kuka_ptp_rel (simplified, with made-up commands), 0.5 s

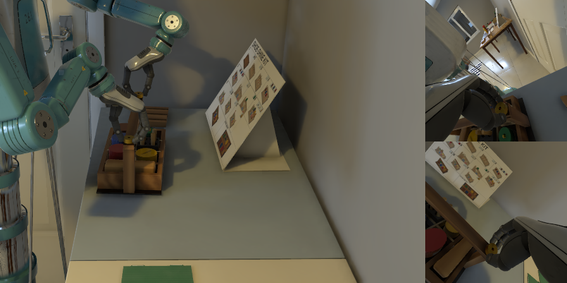R joints 22 10 -70 110 -13 -95 68, 328 13 159, 0 0 -100, 100 0 0, 19, tips 14 30 124, 23 65 125, 5 62 125. L joints 42 47 -55 80 86 -106 -132, 342 323 160, 0 0 -100, 94 35 0, 18, tips 13 -28 124, 24 -62 125, 6 -60 125. Torso joints 458. Base. Camera 389 -1411 800, 9 91 -41, 100 -8 5

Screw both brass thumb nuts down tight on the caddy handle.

R: PTP_REL {A1 4.37, A2 8.19, A3 -1.52, A4 4.04, A5 12.36, A6 13.46, A7 -14.50}
R: GRIP(24.2)
R: SET_thumb({thumb_x -2.5, thumb_y -12.2, thumb_z 2.3})
R: SET_index({index_x 1.0, index_y 7.5, index_z 1.2})
R: SET_middle({middle_x 0.0, middle_y 6.6, middle_z 1.6})
L: PTP_REL {A1 0.19, A2 2.47, A3 -0.85, A4 -0.51, A5 5.02, A6 5.12, A7 7.19}
L: GRIP(25.6)
L: SET_thumb({thumb_x -1.4, thumb_y 11.7, thumb_z 2.1})
L: SET_index({index_x 0.0, index_y -8.6, index_z 1.6})
L: SET_middle({middle_x -0.4, middle_y -8.9, middle_z 1.9})
